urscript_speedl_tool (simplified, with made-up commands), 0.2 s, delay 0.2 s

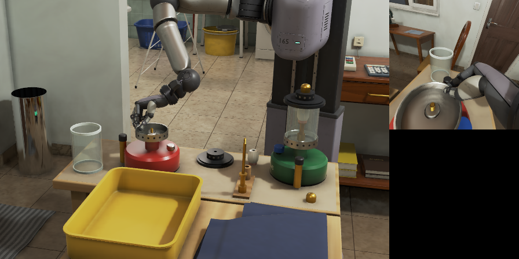R -153 603 1529, -28 75 -59, -93 -8 35, 0, tips 14 31 105, 15 42 105, 6 41 104, -8 36 47. Base. Camera 720, 1 37 93, 100 -2 0

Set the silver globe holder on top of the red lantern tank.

speedl(in_tool([0.024, 0.002, -0.039, 0.00, 0.00, 0.00]), a=5)
rq_move(199)
set_thumb([-0.001, -0.051, 0.005])
set_index([0.002, 0.047, 0.002])
set_middle([0.003, 0.052, 0.005])
set_ring([0.000, -0.005, 0.020])
set_base([0.000, 0.000, 0.00])
